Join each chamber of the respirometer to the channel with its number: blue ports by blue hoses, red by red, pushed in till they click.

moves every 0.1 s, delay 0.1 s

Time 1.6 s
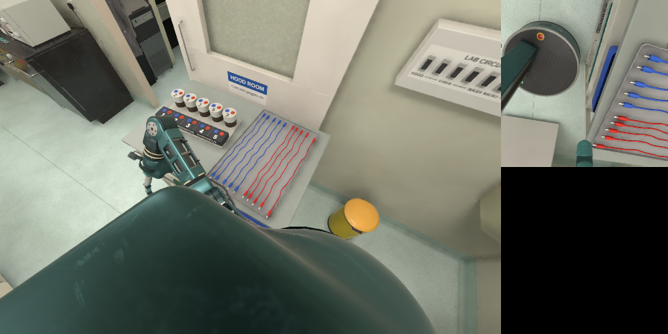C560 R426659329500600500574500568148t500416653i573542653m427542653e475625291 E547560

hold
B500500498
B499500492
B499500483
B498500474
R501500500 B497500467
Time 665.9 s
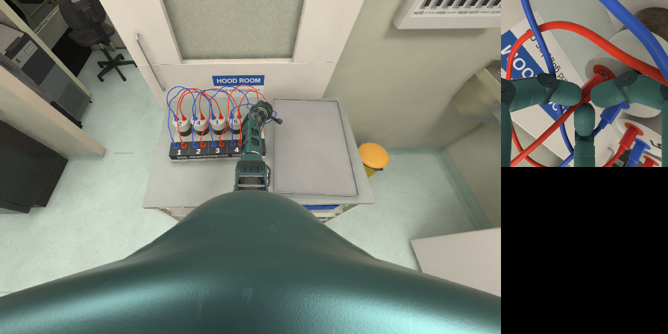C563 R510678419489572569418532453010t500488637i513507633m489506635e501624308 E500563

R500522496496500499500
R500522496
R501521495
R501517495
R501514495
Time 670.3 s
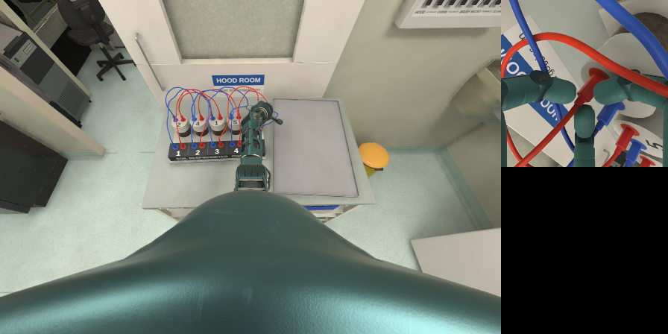C563 R510677414489574566418531452020t500481637i516509636m485509636e501629301 E500563

R502489489m498501500
R502487491m501500500
R503485493
R504484494t500501500
R504483494
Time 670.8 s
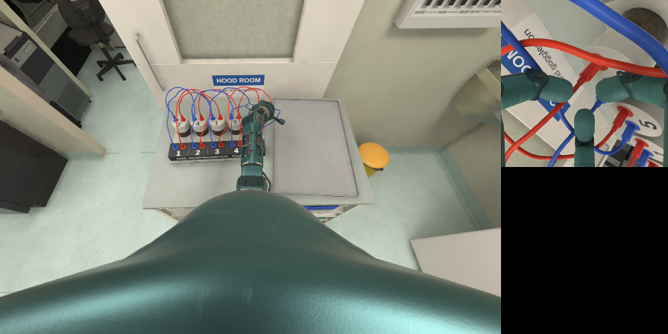C563 R512670409489574566418531452023t500480637i517510637m483510637e502633296 E500563

R503484494i500500499
R503485494
R502491497
hold
Ri500500501
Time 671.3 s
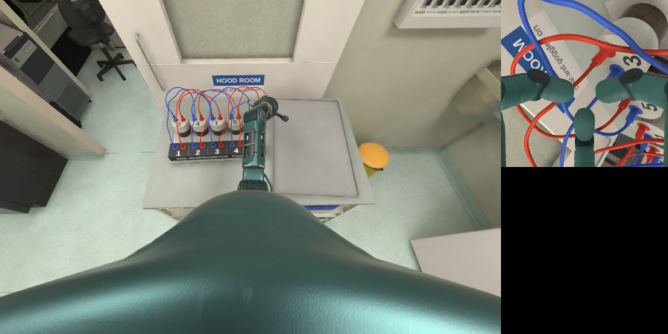C563 R513663407489574566418531452022t500481637i517510636m483510636e502634295 E500563

hold
R499500500
hold
hold
R499500500
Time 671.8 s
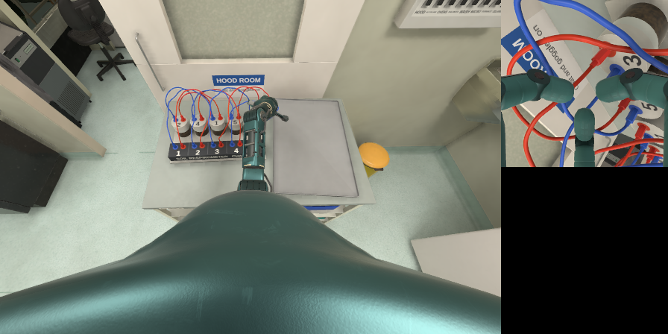C563 R513663407489574566418531452022t500481637i517510637m483510636e502634295 E500563

hold
R500500500
hold
hold
R503490491t500494500i505503500m496503500
R507480481500501500500t500491500i508504500m493504500
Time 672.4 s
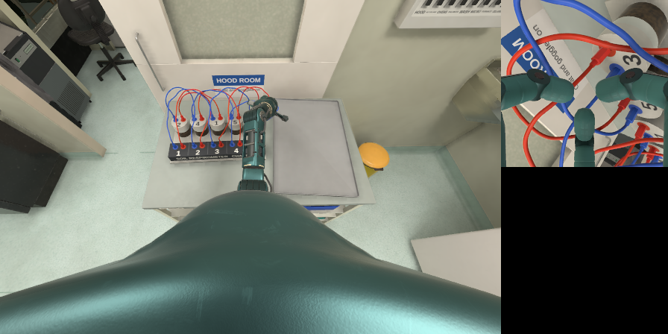C563 R513662406489574566418531452023t500481637i517510637m483510636e502634294 E500563

R513477470499503500500m493504500
R519480461498504500500
R524489455496507501500
R526497453495509501500
R527502453494510500500
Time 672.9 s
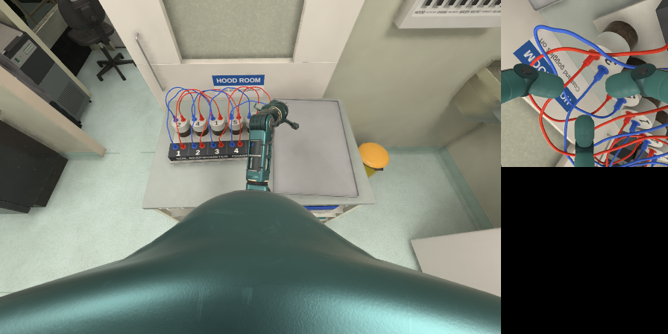C563 R522653387494576564414528458040t500472637i524514637m476514637e504640284 E500563

R528503453494511500500
R528503453494511500500
R528503452494511500500
R528503452494511500500
R527503454494511500500
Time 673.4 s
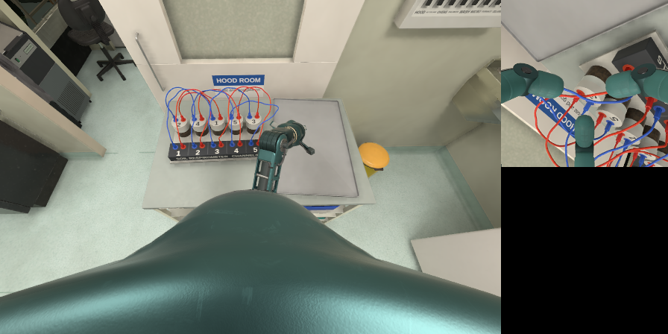C563 R537654361505582556407525473040t500472637i525514637m476514637e505645270 E500563

R523502463495509500500
R517502473496506500500
R509501485
hold
hold
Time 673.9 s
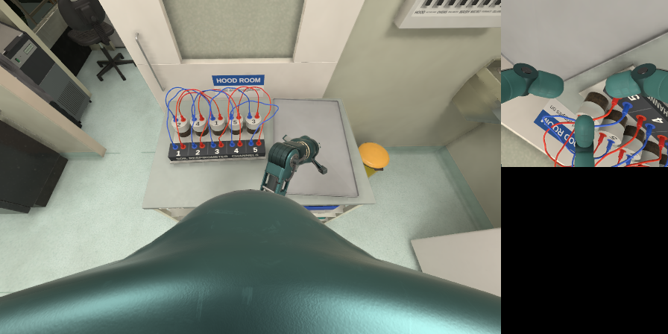C563 R546655345511586550404523482040t500472637i525514637m476514637e505647262 E500563

hold
R500500501500501500500
R499500502500500500500t500504500i497498500m503499500
R494500510501498499500t500506500i495497500m504497500
R487500521502496499500
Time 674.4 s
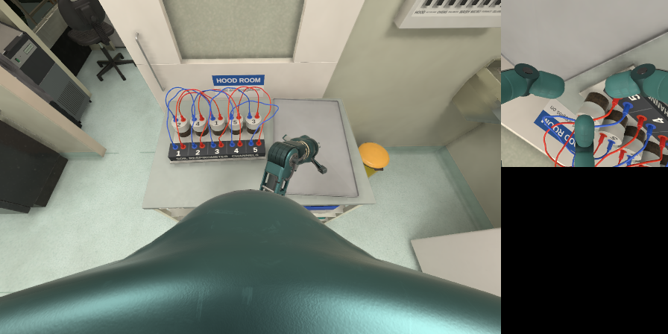C563 R545655348511585551405523482035t500475637i523513637m477513637e505646263 E500563

R480499533503493498500t500504500i495497500m504497500
R475499541503491498500i496498500m504497500
R474498544504490498500t500502500
R474498544504491498500t500500499i498499498m502499499
R473499544504491498500t500503498i494497497m505497497
